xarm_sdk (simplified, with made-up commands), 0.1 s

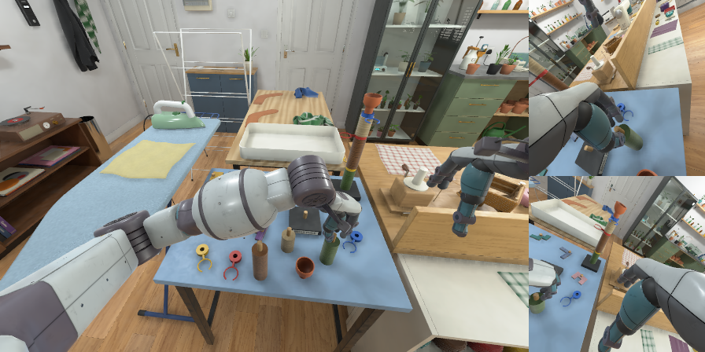R 647 -248 1071, 0 0 -100, 100 0 0, 119, tips 21 -14 152, 30 130 154, 6 130 155. L 635 -52 899, -1 0 -100, -76 64 0, 22, tips 21 -37 153, 34 -79 155, 9 -79 155. Head 18 38. Camera 223 26 1388, 75 24 -61, 31 -95 0
right.set_servo_cartesian([647.3, -248.5, 1070.9, 180.0, 0.0, 90.0])
right.set_gripper_position(850)
right.move_thumb(21.3, -13.5, 151.9)
right.move_index(30.0, 129.5, 153.6)
right.move_middle(5.7, 130.2, 154.5)
left.set_servo_cartesian([634.8, -52.1, 899.5, 179.8, -0.3, -130.2])
left.set_gripper_position(156)
left.move_thumb(21.0, -36.6, 153.5)
left.move_index(33.8, -78.6, 154.8)
left.move_middle(8.7, -79.3, 154.8)
head.move(17.8, 37.8)

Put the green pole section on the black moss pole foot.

right.set_servo_cartesian([647.4, -248.4, 1071.1, 180.0, 0.0, 90.0])
left.set_servo_cartesian([635.5, -51.8, 882.7, 179.9, -0.3, -130.1])
left.set_gripper_position(148)
left.move_thumb(21.0, -37.8, 153.4)
left.move_index(33.8, -77.5, 154.8)
left.move_middle(8.7, -78.2, 154.8)
